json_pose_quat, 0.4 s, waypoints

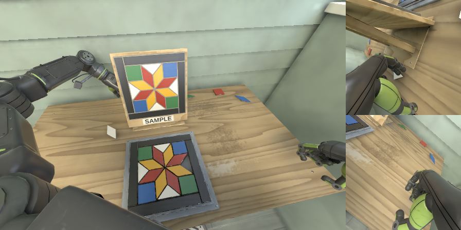R 363 -304 93, -7 9 -99, 77 64 1, 28, tips 16 17 107, 17 77 107, 6 44 74, -10 40 66, -21 39 59. L 512 434 47, 29 -1 -96, 3 100 0, 72, tips 15 -4 124, 23 -90 126, 6 -91 125, -10 -41 66, -22 -39 60. Base. Camera 97 27 476, 64 23 -73, 33 -94 0
{"right": {"position": [0.363, -0.304, 0.093], "rotation": [0.051, -0.423, -0.904, -0.028], "gripper": 0.028, "thumb": [0.016, 0.017, 0.107], "index": [0.017, 0.077, 0.107], "middle": [0.006, 0.044, 0.074], "ring": [-0.010, 0.040, 0.066], "little": [-0.021, 0.039, 0.059]}, "left": {"position": [0.512, 0.434, 0.047], "rotation": [0.147, 0.013, 0.989, -0.002], "gripper": 0.072, "thumb": [0.015, -0.004, 0.124], "index": [0.023, -0.090, 0.126], "middle": [0.006, -0.091, 0.125], "ring": [-0.010, -0.041, 0.066], "little": [-0.022, -0.039, 0.060]}, "base": [0.000, 0.000, 0.000]}

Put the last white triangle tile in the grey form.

{"right": {"rotation": [0.050, -0.423, -0.904, -0.028]}, "left": {"position": [0.558, 0.350, 0.038], "rotation": [0.155, 0.014, 0.988, 0.001], "index": [0.024, -0.090, 0.126], "ring": [-0.009, -0.041, 0.065]}}
